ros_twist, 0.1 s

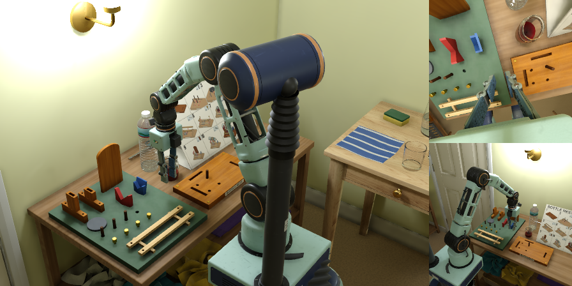R 485 -104 896, 0 -1 -100, 0 -100 1, 28. Base. Camera -569 975 1964, 53 -66 -53, -78 -62 0

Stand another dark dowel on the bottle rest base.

twist: {linear: {x: 0.036, y: 0.232, z: -0.001}, angular: {x: 0.00, y: 0.00, z: 0.00}}
gripper: {position: 0.028}
cmd_vel: {linear: {x: 0.000, y: 0.000}, angular: {z: 0.00}}
